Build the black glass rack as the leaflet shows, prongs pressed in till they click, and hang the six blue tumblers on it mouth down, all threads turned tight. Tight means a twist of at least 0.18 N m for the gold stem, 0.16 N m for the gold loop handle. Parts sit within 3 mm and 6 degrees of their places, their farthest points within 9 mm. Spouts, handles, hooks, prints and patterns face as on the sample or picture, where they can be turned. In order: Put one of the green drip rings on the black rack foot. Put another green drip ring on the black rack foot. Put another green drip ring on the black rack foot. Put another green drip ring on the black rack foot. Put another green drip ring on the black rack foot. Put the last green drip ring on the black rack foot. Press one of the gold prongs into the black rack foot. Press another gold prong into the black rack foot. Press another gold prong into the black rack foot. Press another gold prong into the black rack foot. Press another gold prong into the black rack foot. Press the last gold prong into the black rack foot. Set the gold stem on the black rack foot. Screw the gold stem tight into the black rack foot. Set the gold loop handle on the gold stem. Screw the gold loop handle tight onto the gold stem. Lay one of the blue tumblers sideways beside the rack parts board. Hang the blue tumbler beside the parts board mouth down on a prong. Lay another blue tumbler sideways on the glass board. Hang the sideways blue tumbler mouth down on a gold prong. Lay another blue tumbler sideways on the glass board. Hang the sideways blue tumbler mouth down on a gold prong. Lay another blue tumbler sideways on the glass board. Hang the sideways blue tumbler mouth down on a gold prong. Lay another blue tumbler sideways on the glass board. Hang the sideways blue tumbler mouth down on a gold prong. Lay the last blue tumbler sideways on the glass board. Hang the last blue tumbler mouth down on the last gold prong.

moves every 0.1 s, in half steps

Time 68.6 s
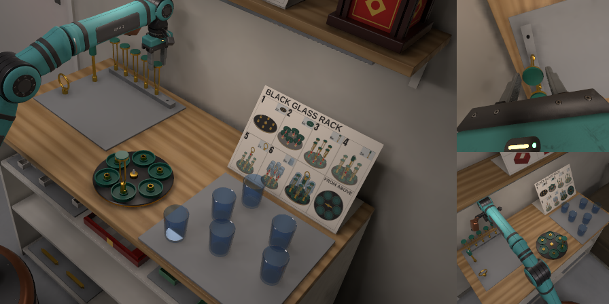C539 R459729648500600500436500423050

hold
hold
hold
R496498498502500499460
R496498498502500499460
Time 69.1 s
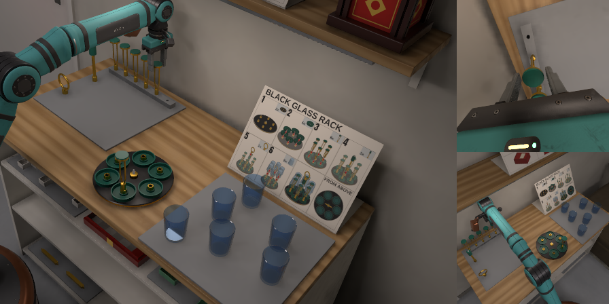C539 R459730648500600500436500423049

R496496498500500500460
R499496498500500500490
R500478500500500500490
R497448500500500500490
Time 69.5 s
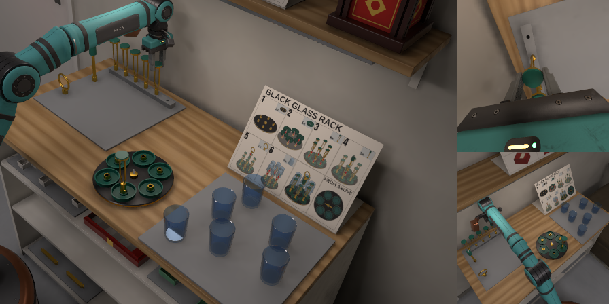C539 R459730648500600500436500423039

R497424482
R500420451
R505438413500502500500
R507462382
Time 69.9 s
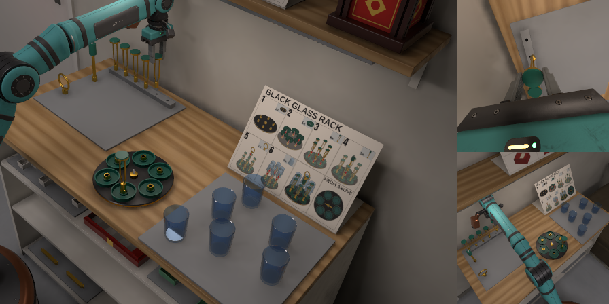C539 R459718643500600500436500423039

R509484367
R508496359499502498500
R509500357
R508502355499502498500
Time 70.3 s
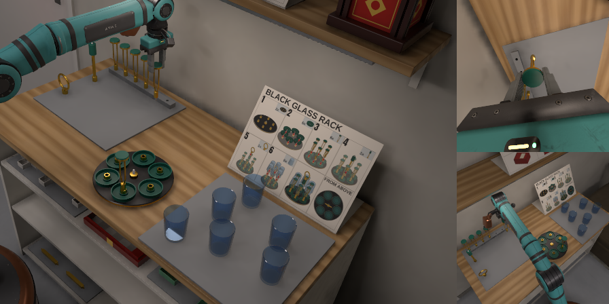C539 R461717621500600500435500424039

R508502355500502500500
R508502355
R508500355500502500500
R508500355
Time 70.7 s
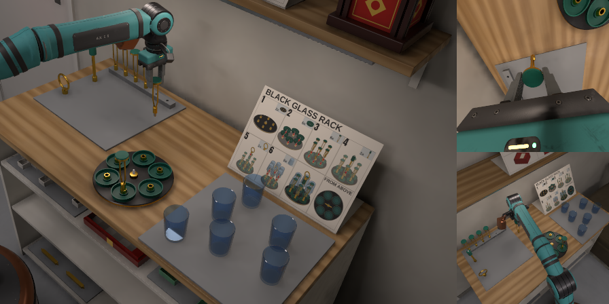C539 R463718597500600501434501425039

R509500357497504500500
R509500357
R509502357
R508502355500502500500
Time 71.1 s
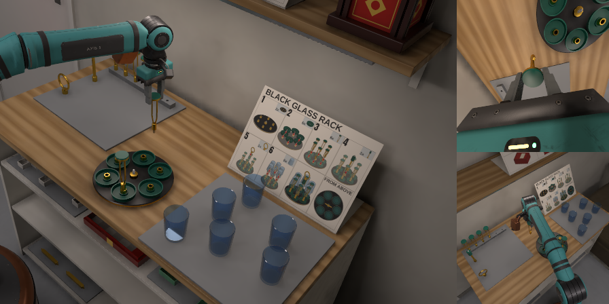C539 R465719574500600500433500426039

R508500355
R508500355500502500500
R509500357
R509502357
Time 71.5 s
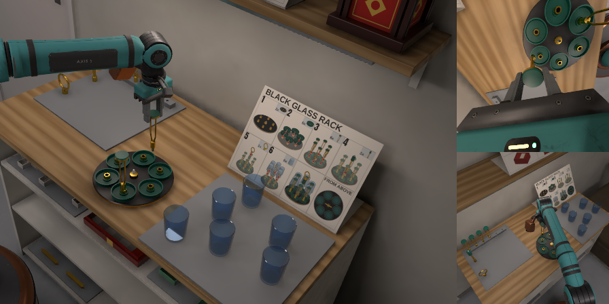C539 R467719551500600501433500426039

R509500357499502498500
R509502354
R509504367499504498500
R506512388
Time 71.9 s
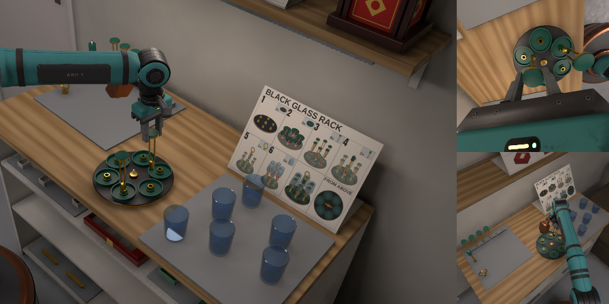C539 R469720528500600501432501427039

R505514423
R502510457
hold
hold
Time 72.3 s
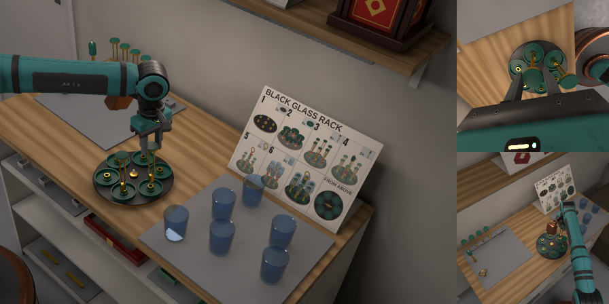C539 R470722518500600500431500427039

R496496498
hold
hold
hold
R497502502
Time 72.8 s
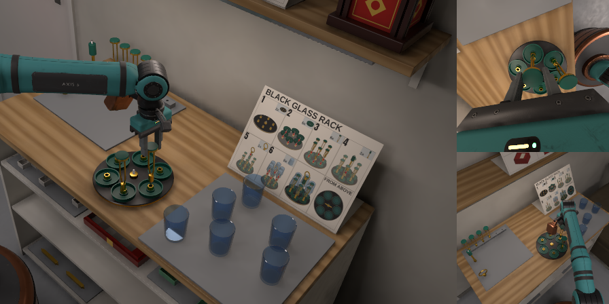C539 R470722518500600500431500427039

R495508503
R494516502
R496520501
R496522498
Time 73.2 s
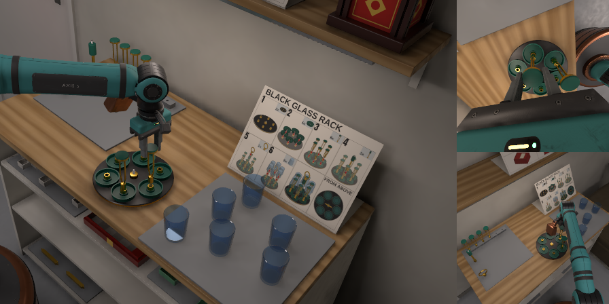C539 R469725518500600500431500427039

R497522500
R497514500
R497506500
hold
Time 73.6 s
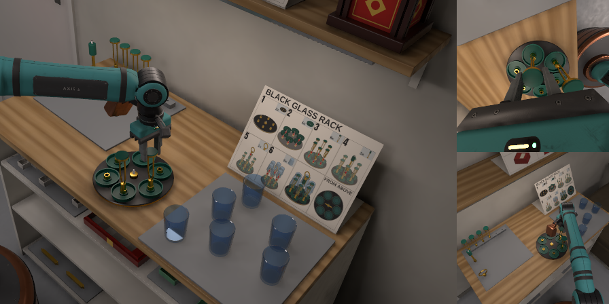C539 R469728518500600500431500427039

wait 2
R497508500
R497516500
R497526500
R499532498
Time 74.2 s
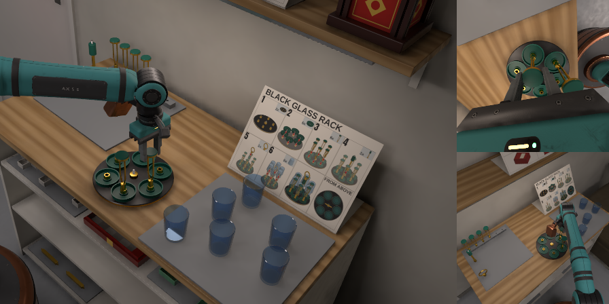C539 R469728518501600500431501427039

R500532500
R500530500
R500520500
R497510500
R497502500
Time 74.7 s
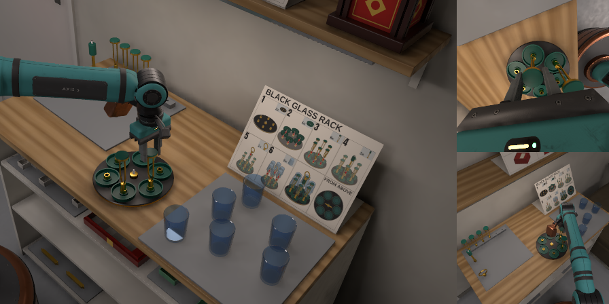C539 R469728518501600500431501428039

R497496500
R497494500
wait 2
R496494501498500501511
hold
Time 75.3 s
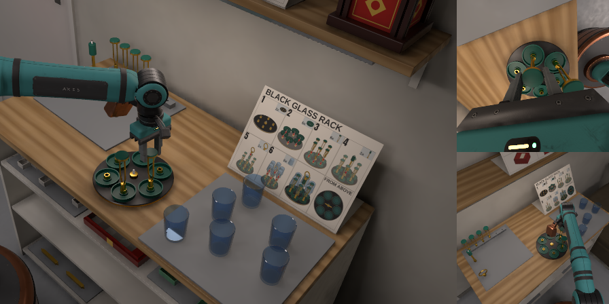C539 R469728518501600500431501427050

hold
hold
hold
hold
R498464501
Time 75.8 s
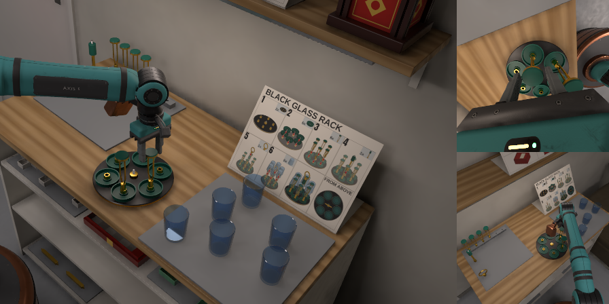C539 R469728518500600500431500427050

R496434512
R490426551502498499500
R482442596
R478462631
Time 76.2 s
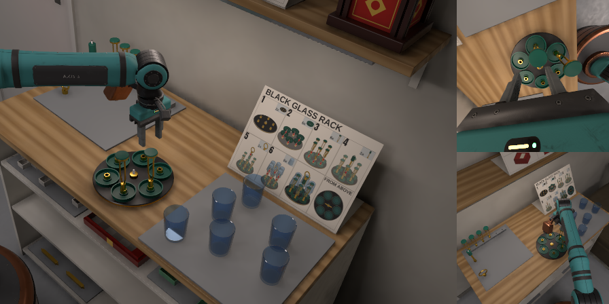C539 R468718527500600500432500427050

R475472645500498500500
R473476646
R475478648
R473480649
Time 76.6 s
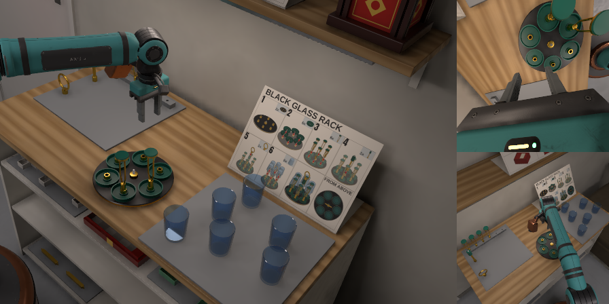C539 R464714551500600499432500427050

R474480651503498500500
R473484649
R474486651
R474490651500498500500
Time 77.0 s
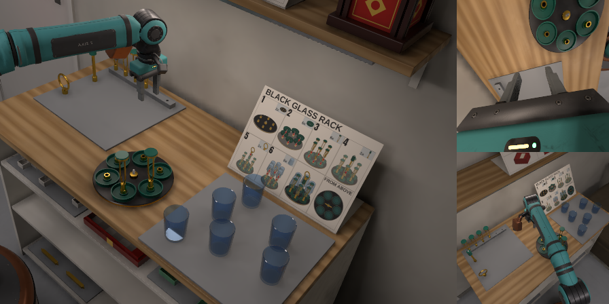C539 R460712576500600500433500426050

R474494651500496500500
R474498651
R473502649
R474506651
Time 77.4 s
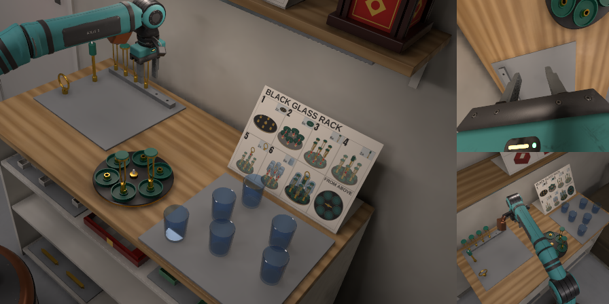C539 R456712600500600499434499425050

R473508649502498499500
R473512649
R473516649
R475518648503498500500
